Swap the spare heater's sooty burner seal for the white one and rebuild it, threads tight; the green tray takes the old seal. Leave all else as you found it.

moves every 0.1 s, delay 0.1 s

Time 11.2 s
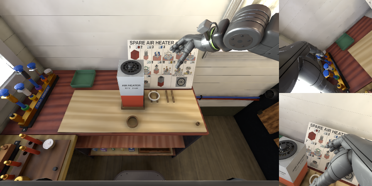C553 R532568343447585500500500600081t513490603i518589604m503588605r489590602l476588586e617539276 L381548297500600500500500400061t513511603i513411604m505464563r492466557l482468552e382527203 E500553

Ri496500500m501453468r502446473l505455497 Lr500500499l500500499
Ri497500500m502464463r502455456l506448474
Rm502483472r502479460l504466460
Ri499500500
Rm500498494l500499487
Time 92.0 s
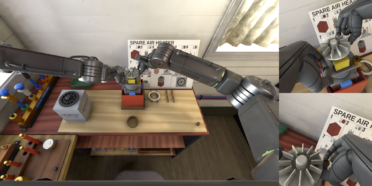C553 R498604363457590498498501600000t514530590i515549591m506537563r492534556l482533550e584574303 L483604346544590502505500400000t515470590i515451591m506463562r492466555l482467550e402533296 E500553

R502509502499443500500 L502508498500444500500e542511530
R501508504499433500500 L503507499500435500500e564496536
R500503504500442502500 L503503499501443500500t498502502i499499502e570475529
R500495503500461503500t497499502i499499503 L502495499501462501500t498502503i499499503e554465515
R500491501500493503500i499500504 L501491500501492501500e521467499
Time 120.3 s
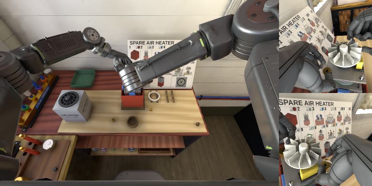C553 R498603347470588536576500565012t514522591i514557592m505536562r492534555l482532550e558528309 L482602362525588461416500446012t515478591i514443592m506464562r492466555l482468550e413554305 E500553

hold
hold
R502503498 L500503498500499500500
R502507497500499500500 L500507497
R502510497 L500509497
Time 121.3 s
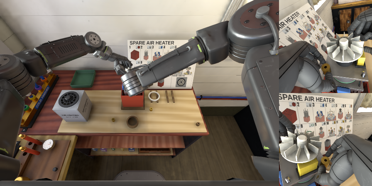C553 R499607346469588536575500566012t514522591i514557592m505536562r492534555l482532550e558531310 L482607362526588461416500446012t515478591i514443592m506464562r492466555l482468550e413557305 E500553

hold
hold
R501500499
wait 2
Rt500503500i500497500 Lt500498500i501503500
Rt500505500i501495500 Lt500495500i501505500
Ri501495500 L500499499500499500500i501505500
Rt500502500i501495500 Li500505500
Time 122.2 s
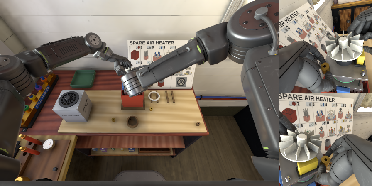C553 R499607346469588536575500566009t514524591i514555592m505536562r492534555l482532550e558531310 L482607362526588461416500446009t515476591i515446592m506464562r492466555l482468550e413557305 E500553

R501500499500499500500t500497500 Lt500502499i500501499
R501500499500497500500t501508496i502490495m500500499r500500499 L501499499500497500500t501492495i502510494m500500499r500500499l500499499
R501500499500491500500t502518490i503482488m500500497r500500497l501501498 L500499499500490500500t502482489i504519487m500500497r500500497l501500498
R500499499500484500500t503526484i505478482e515495497 L499499499500482500500t503475484i505523482
R500499500500477500500t503525484m500500497 L499499498500474500500m500500497l501500498
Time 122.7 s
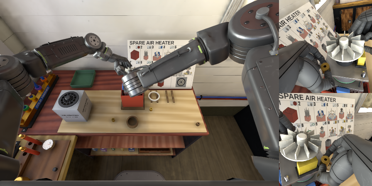C553 R499608346468588534573500568006t515525590i516551592m505536561r492534554l482533549e559531309 L482608362527588461418500442006t515474590i516449591m506464561r492466554l482467549e412557304 E500553

R500499500500472500500t503527482i505476481m500500497r500500498l500500498e530500495 L499499499500469500500t504474483i505524481m500500497r500500498l501500498e481477489
R500500500500470500500r500500498e539511495 L499500499500466500500i505525480r500500498
R500500500500469500500t501526481m500500497r500500498l500500498e544518494 L499500499500466500500i505525479m500500497r500500498l500500498
R500500500500471500500t500524483i506477484r500500498l500500498 L499501499501468500500t508476484r500500498l500500498e502454496
R499500500500473500500t499525480i506476481m500500497r500500498 L498501500501470500500e513449499
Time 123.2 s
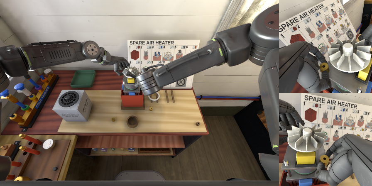C553 R499607347458588521544500590005t519527592i515551591m505537557r492534551l482533546e571532308 L482607363539589475448499415004t509472589i516448593m506463557r492466551l483467546e405547301 E500553

R499500500500475500500i506476482r500500498l500501498 L497501499500473499500t511477486i505526478m500500498r500500498l500499498e519453501
R498500500500477501500r500501498 L497501498499476499500
R498500499500482501500t497524481i505477483m500501499 L497500498500481499500
L497500500500487499500t513477486i505524478m500499499r500499499l500499499
R498499499500494500500t496522482i505478485m500501499r500501499l500501499
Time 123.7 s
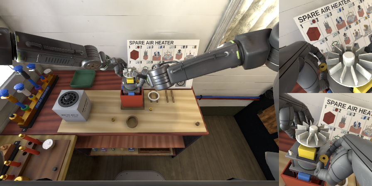C553 R498607346453588506512499599004t520527592i515551591m505537554r492535548l482534544e580533305 L482607362546588491482499402002t507471588i516449593m506463554r492466549l482466543e408532300 E500553

R498499498 Lt514478487i505523479m500499499
R498499498499499500500t496521483i505479486
Rr499501499 Lt514478488i505522480r499499499l500499500
Rt496521484
Rt496520484 L497500500t513479487i505521481
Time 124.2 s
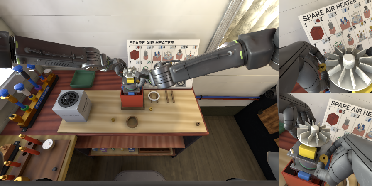C553 R498607346453588504507500600004t520527592i515551591m505538553r492536547l482535543e581533305 L482607362547588494487500401003t509472589i516450593m506462553r492465548l482465543e407533300 E500553

Rt498516490i503484491 Lt510483492i503517487
R499500498t498506497i501494498 L499500500t504494498i501507496
R500500498t500499500i500501500 L500500500500500501500t499500500i500499500
R500500498500502500500 L500500500500501501500t500501500e501504502
R500500498500504500500t501498500i500502500 L499500499500504501500t499502500i499498500e500504501
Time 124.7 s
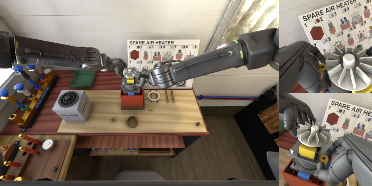C553 R498607346453588503507500600005t519526592i515552592m505538553r491536547l482535543e582533304 L483607362547588494487500401004t509472589i516449593m506462553r491464547l482465543e407533300 E500553

R500500498500510500500t501498500i500502500 L498501499500511500500t500503500i500498500e502502502
R500500498500517500500t499494499i499505499m500500501r500500501l500500501 L499500500501518500500t500506500i500494499m500500501r500500501l500501501e499510502
R500499498500523500500t497496499i499506499m500499505r501498503 L501499501501525500500t503504500i499495498m500501505l500502502
R500499498500531500500t496498499i500503500m500500505r500498506l501498504 L502499501501534500500t504502501m500502506r500501505l501502505e487564501
R499499498500537500500t496500500i500500501m500500505r500499503l501498505 L501499500500542500500t504500501i499500499m500501506r500501503l500500503
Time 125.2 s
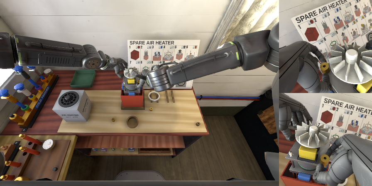C553 R499608346454588510522500597013t519521591i514557591m505537554r491536548l481535543e579534306 L482608363544589486471499404013t509478589i516443592m506463554r491465548l482466544e406537300 E500553

R499500498500540499500m500500505r500500502e457502512 L498499499500546499500t503500501m500500505l500500502
R499500498500540499500r500500502e451495510 L499498498500546497500r500502503l500500501
R499499498501530499500l500500501 L501497497501535497500
R501499498501518500500m500500501l500500501 L502498497501521497500l500500501
R501499498m500500501r500500502l500500501 L502498497501509499500r500500501l500500501
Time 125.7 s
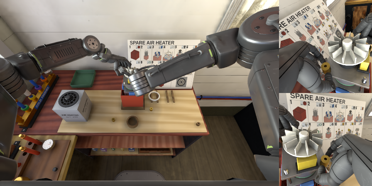C553 R499608346465588531567500574013t515521591i514557592m505537561r492534553l482533548e565534310 L482607362530588464424499435013t514478590i515443591m506464562r491467553l482467547e410558303 E500553

R501499498l500500501 L502499498r500499501l500500501
R501499499500501500500 Ll501500501
Rr500500501l500500501 Lr500499501l501500501
Rt500504500i500495500 Lt501496500i500504500l501501502
R500499499t500505500 L500499499t501495500
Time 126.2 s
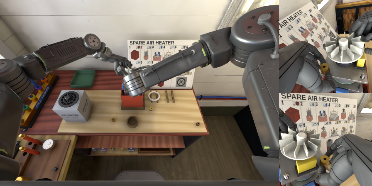C553 R499607346467588534572500570013t514522591i514557592m505537562r492534555l482533550e562534310 L482607362528588462419500441013t514478590i515443591m506463562r491467555l482467549e411559304 E500553

R500499499i501495500 L500499500i500505500
Rt500500499i501494500 Li500505500
R500500500500499500500t500497499i501496499 L500500499500499500500t500503500i501505500
Rt501506496i502492495m500500499r500500499l501500499 L500500499t500495497i501507497l500500499
R500500499500496500500t502518491i503484489m500500497r500500498l501500498 L500500499500495500500t501484491i503515490m500500498r500500498l500500498
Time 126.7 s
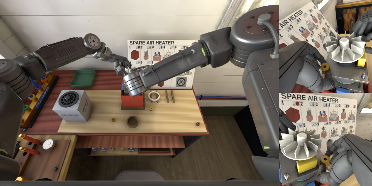C553 R499607346467588534572500570008t514524591i515551593m505537562r492534555l482533550e562534310 L482607362528588462419500441007t515475591i515448592m506463562r491466555l482468550e411559304 E500553

R500499499500490500500t503526484i505478482e508497498 L499499498500488500500t503474484i505521483m500500497l501500498
R500499499500482500500m500500497r500500498l500500498 L499499498500480500500i505521483r500500497l501500498
R500499500500476500500t503526483i505476481m500500497r500500498l500500498 L499499498500474501500t504473482i505524481m500500497l501500498
R500499499500473500500r500500498 L499499499500471500500m500500497r500500498
R500500500500472500500t502526482m500500497r500500498l501500498e533505493 L499500499500469500500i505524480r500500498l500500498e486471493
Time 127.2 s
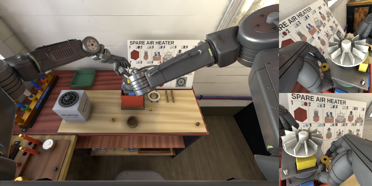C553 R499608347462588528560500580006t516525591i515551591m505537558r492534553l482533547e566533310 L482607362534588468431500427005t512474590i516449592m506463559r492466553l483467548e407557302 E500553

R499500500500471500500 L499500499500468500500t508475483i506525479m500500497r500500498l500500498
R499500500500471500500t500526480m500500498r500500498l500501498 L498501499500468500500
R498500500500472500500t499525480m500500498r500500498l500500498 L498501498500470499500i505525478m500500498r500500498l500499498e504464499
R498500499500475500500 L497501498500473499500
R498500499500480500500t498525481i505476483m500501498r500501498l500501498 L497500499500478499500t512476486m500499498r500499498
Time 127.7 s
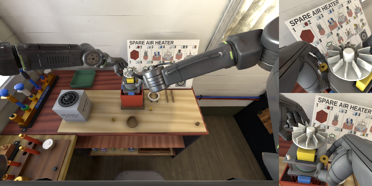C553 R498607347455588512525500597005t519526592i515551591m505537555r492534550l482534545e577534307 L482607363544589485468500405003t507472588i516449593m506463555r492467550l482467545e403542300 E500553

L497500500501485499500
R499499499500494500500 Lt513478487i505524479l500499499
Rt501523483i505477482r500501499 Li505523480r500499499
Rt503520486i504477483 Lt513479488i504522480
Rt503519487i504478484 Lt513480489i504521481l500499499
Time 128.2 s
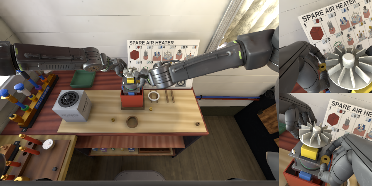C553 R498607346453588504507499600005t513527591i516552593m505538553r492535548l482535543e581534305 L483607363547588494487500401003t508471588i516450593m506462553r492466548l482466543e403541299 E500553

Rt503517490i503481487 Lt511483491i503519484r500499499
Rt501508496i501491495 Lt505492497i501509495
R502501499t500499500i500501500 L497500500t499500500i500499500r500500501l500501501
R502501499499502500500 L498500500500501500500t498501500r500501501
R501500499500504500500t500498500i500502500 L498500500500503500500t498502500i499498500
R500500499500511500500t500498500i500502500 L499501500499512501500t499503499i499498499
